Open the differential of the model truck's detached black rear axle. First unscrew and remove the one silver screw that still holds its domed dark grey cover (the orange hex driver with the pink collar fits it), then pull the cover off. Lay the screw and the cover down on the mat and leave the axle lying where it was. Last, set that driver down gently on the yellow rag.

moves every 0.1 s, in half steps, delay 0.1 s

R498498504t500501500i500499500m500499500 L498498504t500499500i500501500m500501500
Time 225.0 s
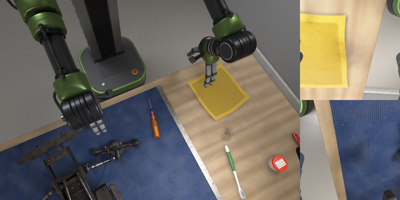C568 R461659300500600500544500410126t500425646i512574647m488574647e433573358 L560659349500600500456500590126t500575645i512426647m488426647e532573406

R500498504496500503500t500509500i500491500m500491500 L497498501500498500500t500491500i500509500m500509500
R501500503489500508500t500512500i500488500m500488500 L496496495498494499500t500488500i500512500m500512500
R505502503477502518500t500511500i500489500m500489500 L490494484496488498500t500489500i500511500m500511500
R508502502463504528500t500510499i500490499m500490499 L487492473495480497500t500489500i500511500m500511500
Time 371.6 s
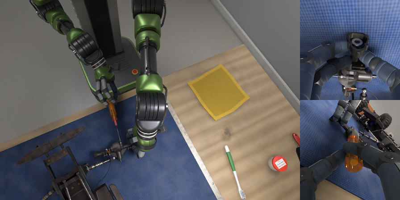C568 R475667313531510405456413476001t500490644i512499643m488517645e396666427 L496672277468595501531512406009t500520644i512492644m488497645e505611379

R492502498455486652500
R492498498455486652500
R494496499455484652500
R494496499453484651500
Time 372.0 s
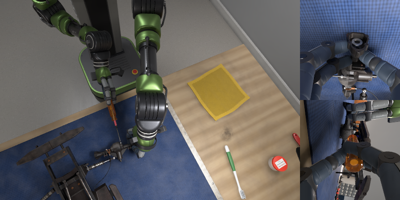C568 R473667313531511405538408502001t500490644i512499644m488517645e399667421 L496672277468595501531512406009t500520644i512492644m488497645e505611379

R496496498453484651500
R496494498453484651500
R496492498453484651500
R497492501452484653500
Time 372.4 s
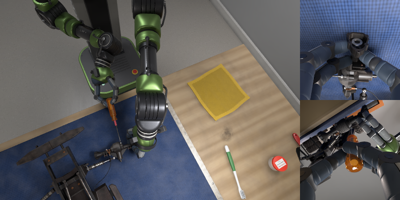C568 R472667312531511406592470527001t500490644i512499644m488517645e401667419 L496672277468595501531512406009t500520644i512492644m488497645e505611379

R500492500452484653500
R502492501452484653500
R502494501453482651500
R502494501453482651500
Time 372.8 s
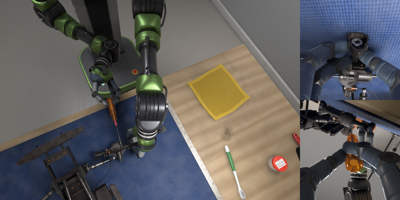C568 R472666312530512405583546532001t500490644i512499644m488517645e399667420 L496672277468595501531512406009t500520644i512492644m488497645e505611379

R504494502452482653500
R505496503452482649500
R504500505463488614500
R501502507478492568500
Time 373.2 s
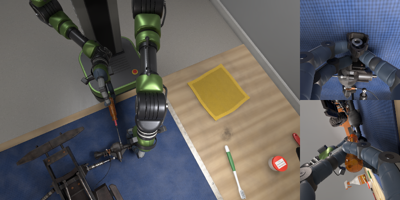C568 R473664312530512405516597517001t500490644i512499644m488517645e394666425 L496672277468595501531512406009t500520644i512492644m488497645e505611379

R499500506491496531500
R500498504496498512500
R501498503t500527484i500498499m500460474
Rt500522488i500503501m500463477
